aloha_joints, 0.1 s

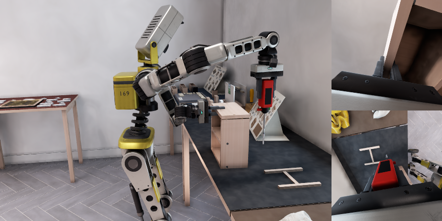R joints 122 40 -112 64 -68 100 99, 525 -315 1189, 1 0 -100, -98 -20 -1, 42. L joints 24 4 -77 116 -64 -92 -25, 401 -30 1055, 100 8 1, 1 0 -100, 16. Torso joints 463. Base. Camera 192 -1452 1432, -5 97 -25, 100 4 -3
[0.423, 0.064, -1.342, 2.019, -1.120, -1.605, -0.438, 0.14, 2.130, 0.704, -1.949, 1.121, -1.193, 1.747, 1.736, 0.38, 0.463, 0.000, 0.000, 0.000]

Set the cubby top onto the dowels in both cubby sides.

[0.403, 0.076, -1.345, 1.999, -1.093, -1.606, -0.412, 0.00, 2.128, 0.694, -1.948, 1.100, -1.191, 1.754, 1.727, 0.29, 0.461, 0.000, 0.000, 0.000]
